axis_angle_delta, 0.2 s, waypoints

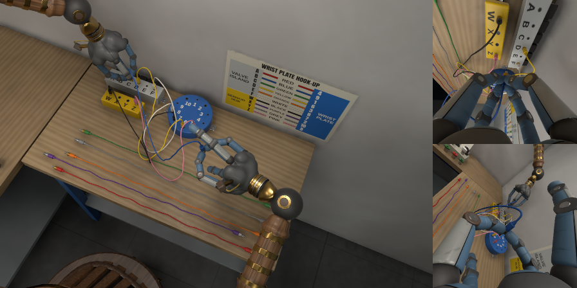R 594 -107 286, 5 98 -19, 100 -3 9, 6, tips 0 -12 162, 117 0 177, 0 14 163, -126 0 173. L 714 305 185, 15 -35 -92, 40 88 -27, 6, tips 0 12 178, 15 0 179, 1 -13 178, -12 -1 179. Base. Camera 214 -379 1243, 39 23 -89, 59 -81 5

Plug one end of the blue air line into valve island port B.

right position: 0.1 1.2 -3.4; rotation: 0.14 0.66 -0.74 2.7; gripper: 0.0; thumb: 0.0 0.9 -0.7; index: 0.0 0.0 0.0; middle: 0.0 -1.5 -1.1; ring: -0.3 0.0 -0.3
left position: 1.6 4.7 -1.3; rotation: 0.55 0.28 0.79 2.5; gripper: 0.0; thumb: 0.0 -1.5 -0.9; index: -2.3 0.0 -1.4; middle: 0.0 2.1 -1.3; ring: 2.4 0.0 -1.6
base: 0.0 0.0 0.0
